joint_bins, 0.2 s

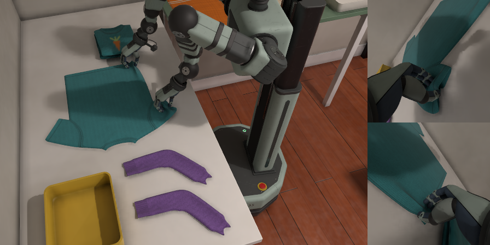R joints 129 -7 -9 114 -16 22 -7, 516 -188 14, 0 0 -100, 99 17 0, 20, tips 13 23 105, 18 56 105, 3 55 105, -10 55 102. L joints 123 -7 44 132 59 29 51, 394 77 14, 0 -1 -100, -99 -16 0, 21, tips 12 -20 104, 17 -55 105, 3 -54 105, -10 -54 102. Torso joints 671. Base. Camera 440 999 1001, -9 -64 -76, -99 13 0

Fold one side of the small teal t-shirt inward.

128 128 128 126 128 127 129 39 128 130 128 128 126 128 128 125 128 128 125 128 128 129 127 127 127 128 125 40 128 127 128 128 130 128 128 130 128 128 130 128 128 128 128 128
